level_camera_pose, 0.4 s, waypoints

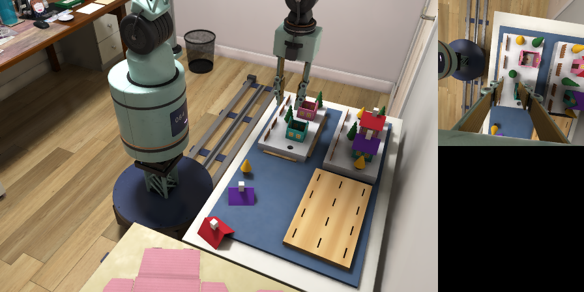R 226 687 1019, 0 100 0, 90 0 -43, 45. Camera 1629, 0 66 75, 100 0 0
R557672505500600500590500457045

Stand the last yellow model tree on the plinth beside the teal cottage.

R533671471499600500590501457045
